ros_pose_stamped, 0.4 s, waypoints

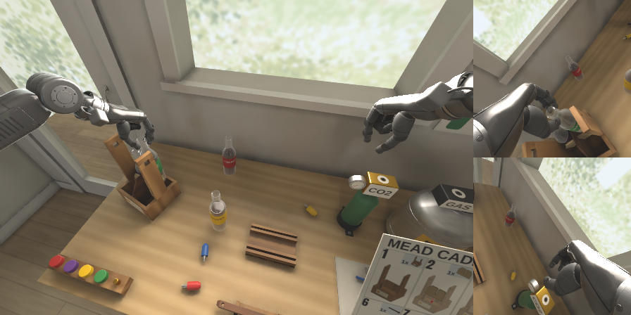R 373 -340 361, 0 0 -100, 99 17 0, 11, tips 15 29 124, 15 65 126, 6 44 74, -10 40 66, -22 39 60. L 529 228 268, 0 0 -100, -74 68 0, 17, tips 16 -31 124, 24 -63 125, 6 -62 125, -10 -43 56, -22 -42 51. Base. Head -5 46. Camera 72 -8 656, 69 -6 -72, -9 -100 0
right_pose: {position: {x: 0.3734, y: -0.3398, z: 0.3614}, orientation: {x: 0.643, y: 0.765, z: 0.001, w: 0.001}}
right_gripper: {position: 0.0105}
right_thumb: {thumb_x: 0.0148, thumb_y: 0.0288, thumb_z: 0.1240}
right_index: {index_x: 0.0153, index_y: 0.0652, index_z: 0.1255}
right_middle: {middle_x: 0.0065, middle_y: 0.0435, middle_z: 0.0740}
right_ring: {ring_x: -0.0098, ring_y: 0.0405, ring_z: 0.0659}
right_little: {little_x: -0.0216, little_y: 0.0389, little_z: 0.0596}
left_pose: {position: {x: 0.5292, y: 0.2279, z: 0.2682}, orientation: {x: 0.403, y: -0.915, z: 0.002, w: 0.002}}
left_gripper: {position: 0.0167}
left_thumb: {thumb_x: 0.0155, thumb_y: -0.0310, thumb_z: 0.1236}
left_index: {index_x: 0.0237, index_y: -0.0631, index_z: 0.1249}
left_middle: {middle_x: 0.0060, middle_y: -0.0624, middle_z: 0.1247}
left_ring: {ring_x: -0.0101, ring_y: -0.0431, ring_z: 0.0558}
left_little: {little_x: -0.0219, little_y: -0.0416, little_z: 0.0506}
base: {forward: 0.0000, left: 0.0000, turn_left: 0.000}
head: {pan: -0.089, tilt: 0.802}

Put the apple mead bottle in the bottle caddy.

right_pose: {position: {x: 0.3733, y: -0.3399, z: 0.3614}, orientation: {x: 0.643, y: 0.765, z: 0.001, w: 0.001}}
right_gripper: {position: 0.0104}
right_thumb: {thumb_x: 0.0149, thumb_y: 0.0294, thumb_z: 0.1240}
right_index: {index_x: 0.0151, index_y: 0.0649, index_z: 0.1255}
right_middle: {middle_x: 0.0062, middle_y: 0.0439, middle_z: 0.0735}
right_ring: {ring_x: -0.0099, ring_y: 0.0405, ring_z: 0.0658}
right_little: {little_x: -0.0214, little_y: 0.0388, little_z: 0.0597}
left_pose: {position: {x: 0.5298, y: 0.2290, z: 0.2286}, orientation: {x: 0.403, y: -0.915, z: 0.002, w: 0.001}}
left_gripper: {position: 0.0017}
left_thumb: {thumb_x: 0.0176, thumb_y: -0.0491, thumb_z: 0.1175}
left_index: {index_x: 0.0219, index_y: -0.0532, index_z: 0.1217}
left_middle: {middle_x: 0.0057, middle_y: -0.0549, middle_z: 0.1207}
left_ring: {ring_x: -0.0104, ring_y: -0.0425, ring_z: 0.0560}
left_little: {little_x: -0.0213, little_y: -0.0411, little_z: 0.0509}
